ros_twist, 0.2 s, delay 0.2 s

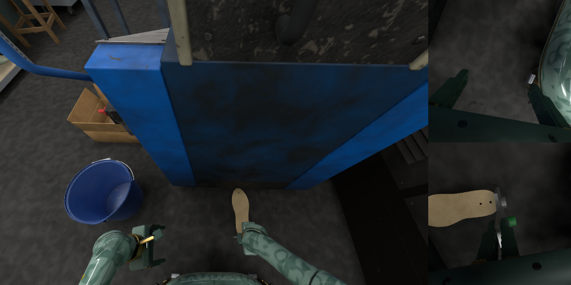R 321 -138 155, 3 -1 -100, -100 1 -3, 6. L 299 188 315, 5 -34 -94, -99 -15 0, 90. Base. Head 0 60. Camera 309 0 1018, 50 0 -87, 0 -100 0

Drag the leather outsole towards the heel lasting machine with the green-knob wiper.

right_twist: {linear: {x: 0.006, y: -0.022, z: 0.005}, angular: {x: 0.17, y: 0.01, z: 0.00}}
right_gripper: {position: 0.000}
left_twist: {linear: {x: 0.000, y: 0.000, z: 0.000}, angular: {x: 0.00, y: 0.00, z: 0.00}}
left_gripper: {position: 0.090}
cmd_vel: {linear: {x: 0.000, y: 0.000}, angular: {z: 0.00}}
head: {pan: 0.00, tilt: 0.00}
